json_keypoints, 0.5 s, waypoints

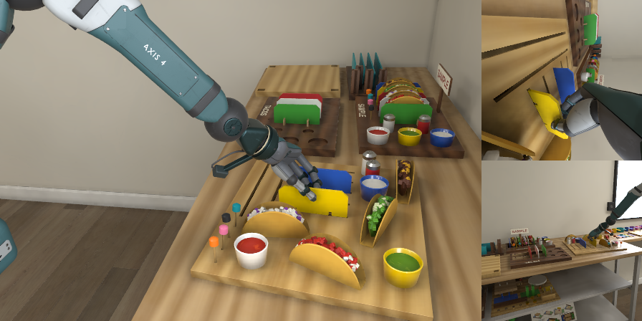R 384 -566 64, -23 -64 -73, 97 -22 -12, 0, tips 16 37 125, 21 52 122, 5 52 120. Base. Camera -298 -591 495, 86 21 -46, 20 -98 -6
{"arm": {"points": [411.5, -489.6, 151.6, 373.9, -563.9, 64.7, 393.2, -568.3, 62.3], "thumb": [15.5, 37.4, 124.8], "index": [20.6, 52.3, 122.3], "middle": [4.8, 51.7, 120.1]}, "base": [0.0, 0.0, 0.000]}

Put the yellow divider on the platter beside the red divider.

{"arm": {"points": [404.7, -434.1, 241.8, 366.7, -508.1, 154.7, 386.2, -510.8, 150.9], "thumb": [15.9, 53.4, 119.0], "index": [20.1, 44.9, 118.8], "middle": [5.0, 45.0, 115.9]}}
